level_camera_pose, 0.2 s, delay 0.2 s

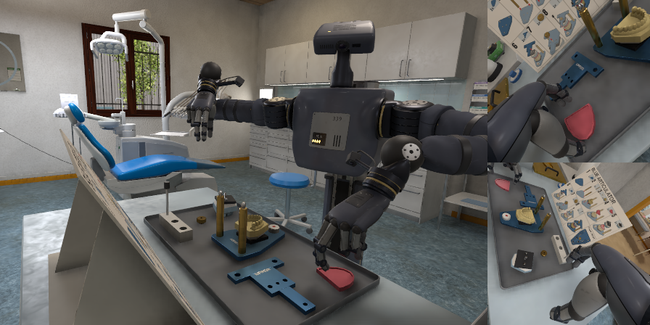R -114 105 920, 0 100 -1, -16 -1 -99, 80, tips 15 -1 124, 24 94 125, 6 94 125, -10 41 66, -21 39 59. L 193 281 516, 0 100 1, 92 0 40, 71, tips 15 -4 125, 24 -90 125, 6 -90 125, -9 -40 66, -22 -39 59. Camera 330, 1 20 98, 100 -3 0
R472526480500600499484499401080t500500500i500500500m500500500r500500500l500500500 L548570379500600501592500540071t500500500i500500500m500500500r500500500l500500500

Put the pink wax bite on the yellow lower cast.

R471526480500600499484500401080r500500499l501500500 L548573379500600501592500540070t500500499
